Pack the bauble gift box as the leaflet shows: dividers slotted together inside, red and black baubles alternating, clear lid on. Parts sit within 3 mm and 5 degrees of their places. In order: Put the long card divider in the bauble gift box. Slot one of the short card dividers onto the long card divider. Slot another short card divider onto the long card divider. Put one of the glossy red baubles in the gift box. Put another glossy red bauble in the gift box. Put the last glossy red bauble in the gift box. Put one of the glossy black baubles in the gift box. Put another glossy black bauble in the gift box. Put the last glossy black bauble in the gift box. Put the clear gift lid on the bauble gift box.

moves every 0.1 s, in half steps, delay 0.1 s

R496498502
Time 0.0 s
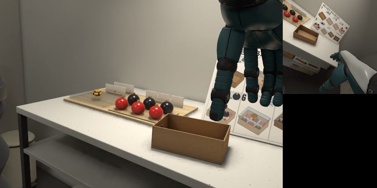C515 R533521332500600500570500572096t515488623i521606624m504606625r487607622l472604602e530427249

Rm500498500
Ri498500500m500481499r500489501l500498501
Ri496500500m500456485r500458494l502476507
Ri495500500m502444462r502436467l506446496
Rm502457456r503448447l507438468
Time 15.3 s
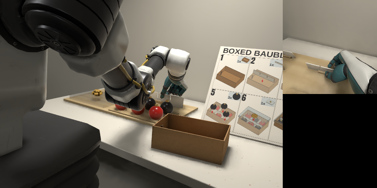C515 R528566511460586533564500577002t515535624i516561625m506544574r490540566l478539560e494535406

Rt500504500i500496500
R497496499t500504500i501496500
Rt500505500i501496500
Ri501496500
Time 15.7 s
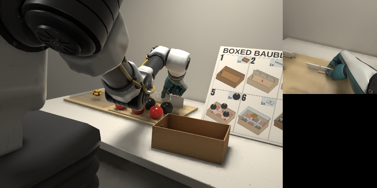C515 R528566511460586533564500577000t515539625i516556625m506544574r490540566l478539560e494535406

R497496499t500502499i500499499
Rt500506498i500495498m500500498r500500499l501500499
Rm500500497r500500497l501500497
Ri501494498m500500497
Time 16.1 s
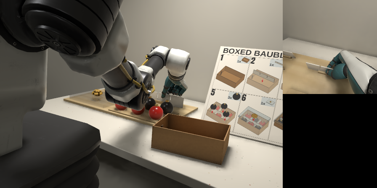C515 R528566511460586533564500577000t515541624i516556625m506544573r490540565l479539559e494535406

Rm500500497r500500497
Rt501505498m500500497r500500497l500500498
Rm500500497l500500498
hold
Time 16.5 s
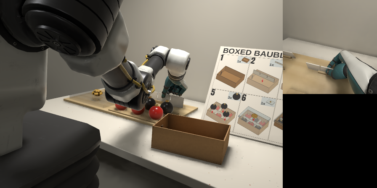C515 R528566511460586533564500577000t515541624i516555625m506544569r490540561l479539555e494535406

Rm500500497r500501498l500501498
R497488499
R497474499
R497452495
R497432488
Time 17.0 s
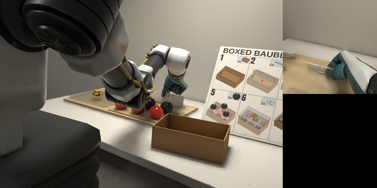C515 R528563511460586533564500577000t515541624i516555625m506544567r490541559l479540554e494535407

R495420470
R495420444
R493438417501498502500
R493462398
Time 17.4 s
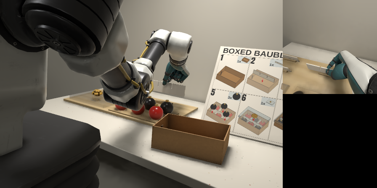C515 R528548504461586533564499577000t515541624i516555625m506544566r490541559l479540554e492539404

R495484390499496503500
R497496389
R502498386498494501500
R506498385498492501500
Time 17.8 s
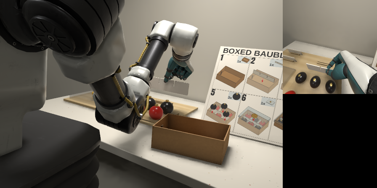C515 R527545481459585534563499578000t515541624i516555625m506544566r490541559l479540554e490552395

R514496387500490500500
R523496389501490502500
R528496390499490503500
R528494390498490501500
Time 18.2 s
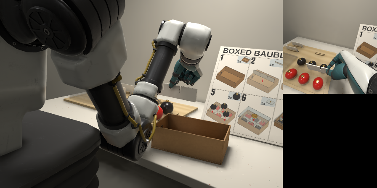C515 R531544459457585532558499581000t515541624i516555625m506544566r490541559l479540554e501561380

R526494394498490501500
R521496402498492501500
R518496411498492501500
R512496424
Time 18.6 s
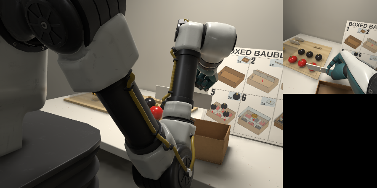C515 R536543438456585529554499584000t515541624i516555625m506544566r490541559l479540554e522563352

R507498436497496499500
R506500442
R505502447500498500500
R505510452500498500500
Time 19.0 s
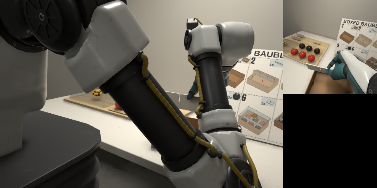C515 R538544424456586527552500585000t515541624i516555625m506544566r490541559l479540554e539551324

R503514460500498500500
R502518473500498500500
R497520488500498500500
R497516499
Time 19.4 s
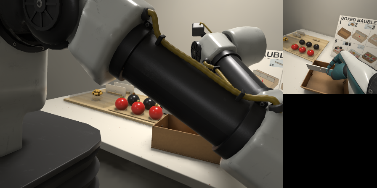C515 R539547417456586526551500586000t515541624i516555625m506544566r490541559l479540554e547531305

hold
R499500503
hold
hold
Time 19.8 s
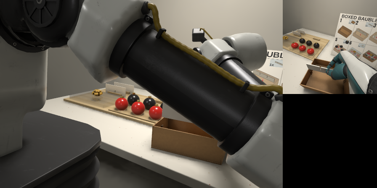C515 R539549417456586526550500586000t515541624i516555625m506544566r490541559l479540554e547532304

hold
hold
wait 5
R497498507
hold
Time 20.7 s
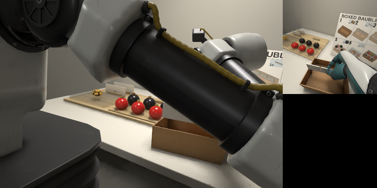C515 R539549417456586526550500586000t515541624i516555625m506544566r490541559l479540554e546533305

R496498505
hold
hold
R499502506502500499500
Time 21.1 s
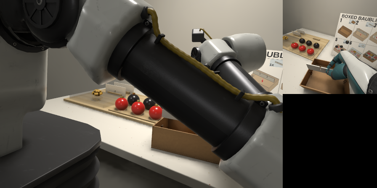C515 R539549417456586526550500586000t515541624i516555625m506544566r490541559l479540554e545535306

R500508507503500501500
R499514506
R498516504
R497520502
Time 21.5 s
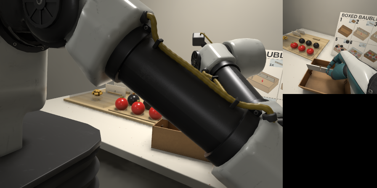C515 R540552418455585527550499586000t515541624i516555625m506544566r490541559l479540554e543540307

R497526502
R498530501
R498532501
R498536501
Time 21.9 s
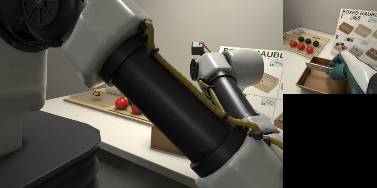C515 R540557418455585528550498586000t516541624i517555625m506544566r490541559l479540554e539545308

R498536501
R497544499
R496552500
R497556502
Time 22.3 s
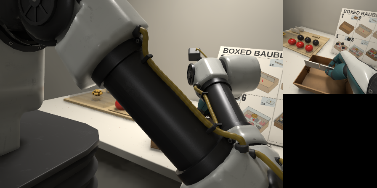C515 R540561417458587527550497587000t516538625i517553624m506544566r491541557l479540553e535550309

R497540507
R498534504
R498534504
hold
